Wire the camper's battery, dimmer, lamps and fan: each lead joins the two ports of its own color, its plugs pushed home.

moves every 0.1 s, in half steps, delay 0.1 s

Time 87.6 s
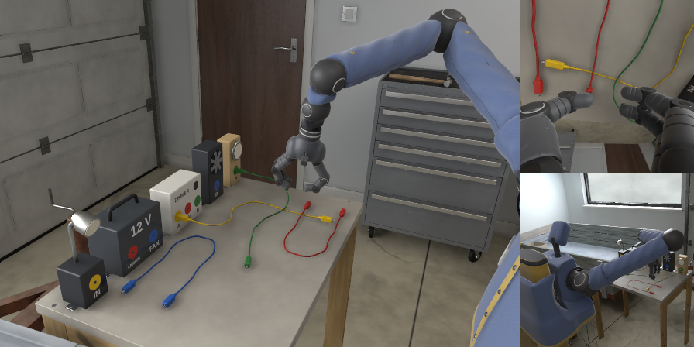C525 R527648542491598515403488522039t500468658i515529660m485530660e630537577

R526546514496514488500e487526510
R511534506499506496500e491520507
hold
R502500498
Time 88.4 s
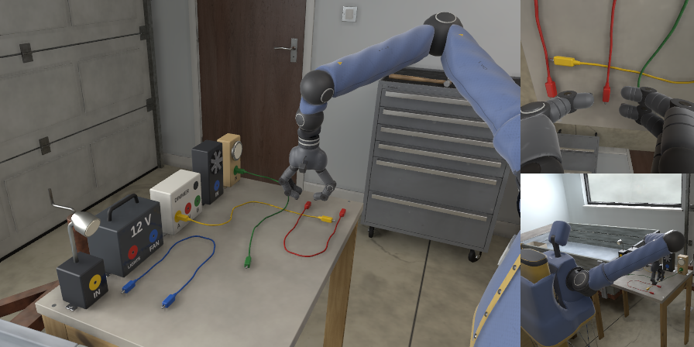C525 R534658547503599510406500535039t500468658i515529660m485530660e628540578

R503542504500496500500i500495500m500495500
R502536502t500503500i500495500m500495500
R502524498502498500500i500495500m500495500
R502512498t500502500i500495500m500495500
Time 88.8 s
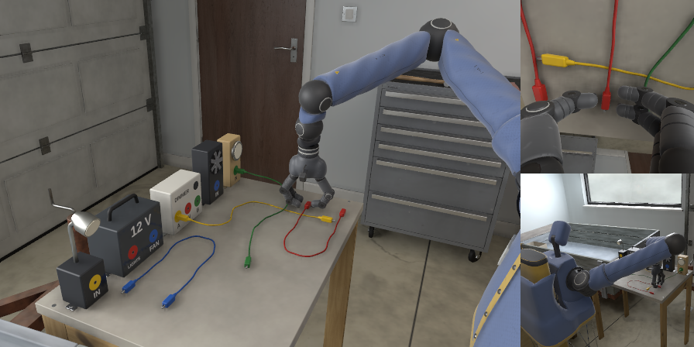C525 R535666548504599509406500533028t500474658i515524660m485525660e627544579

Rt500503500i500495500m500495500
Rt500504500i500496500m500495500
Rt500504500i500496501m500495500
Rt500504500i500496501m500495500
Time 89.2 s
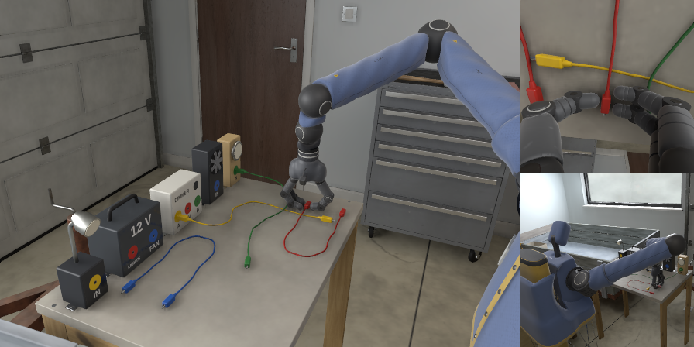C525 R535667548503599510405500532019t500477659i515518659m485519660e626545580

Rt500504500i500496501m500495500
Rt500504500i500496501m500495500
Rt500501500i500496501m500499500
Rt500499500i500496501m500501500
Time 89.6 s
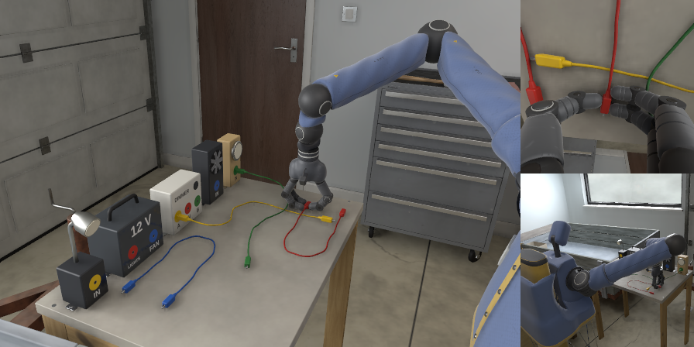C525 R535668548503599510405500532010t500481659i515514659m485514660e626545580

Rt500507496i500496498m500494497
Rt500515491i500491495m500487493
Rt500522486i500486491m500481489
Rt500520487i500485492m500482490
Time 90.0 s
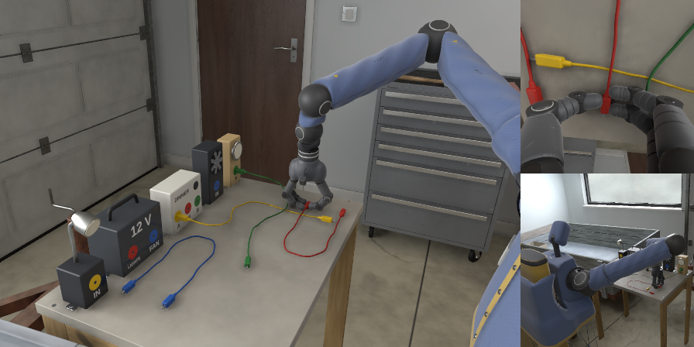C525 R535668548503599510405500532007t500483658i515511659m485513660e626545580

R501494496500500500500
R499476496t500520487e506490497
R497452494500496502500e515478494
R488426486504482514500m500481490e538474496
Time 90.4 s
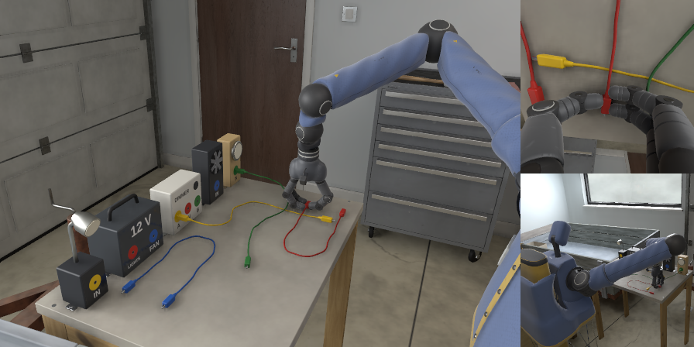C525 R535666548503599510405500532006t500483658i515510658m485513660e627544579

R478412475510468527500e561476501
R466420463522460539500
R454440452531458548500
R441460444538454549500
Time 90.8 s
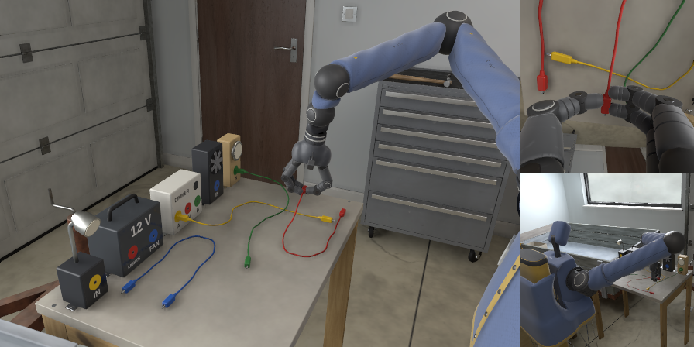C525 R530651543484597517403482513006t500483658i515511659m485513660e636539579

R434476439541452544500e486502498
R425488434539450531500e450496489
R417492431537448517500e429496484
R411498432535446507500e420500482
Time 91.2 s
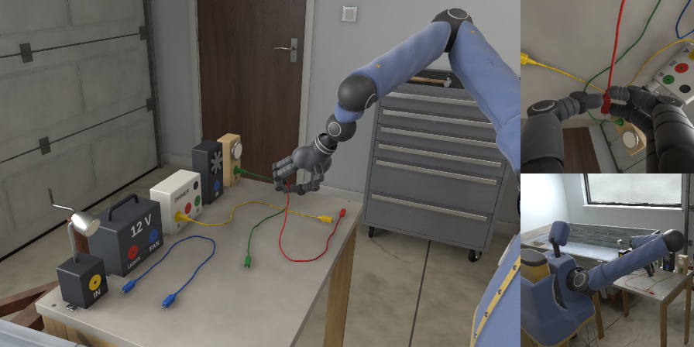C525 R515644532449581529415456472006t500483658i515510659m485513660e632537577

R409506435532444497500e425506483
R408510441520444483500e435512487
R407512449503446467500e444516490
R410516463488448457500e450522493
